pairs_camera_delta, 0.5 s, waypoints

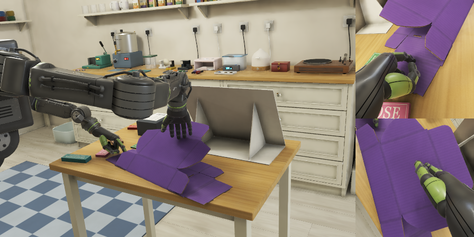R -17 86 1124, -3 100 1, 8 0 100, 31, tips 55 104 74, 27 145 95, 4 154 102, -17 145 97, -40 122 85. L -267 161 1372, 14 99 -5, -99 13 -1, 0, tips 33 -78 94, 29 -110 121, 5 -40 64, -10 -38 59, -22 -38 54. Base. Camera 1335, -8 -95 -29

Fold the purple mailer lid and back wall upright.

R: position x=-34 y=-34 z=-52 rotation rx=-0.1 ry=-0.1 rz=+0.3 grip=+1 thumb thumb_x=+0 thumb_y=+0 thumb_z=+0 index index_x=+0 index_y=+0 index_z=-1 middle middle_x=+0 middle_y=+0 middle_z=+0 ring ring_x=+0 ring_y=+0 ring_z=+0 little little_x=+0 little_y=+1 little_z=+0 | L: position x=-3 y=+7 z=+1 rotation rx=+0.5 ry=+0.3 rz=+2.0 thumb thumb_x=+0 thumb_y=+0 thumb_z=+0 index index_x=-3 index_y=+8 index_z=+2 middle middle_x=+0 middle_y=+0 middle_z=+0 ring ring_x=+0 ring_y=+0 ring_z=+0 little little_x=+0 little_y=+1 little_z=+0 | base forward=+0 left=+0 turn_left=+0.0
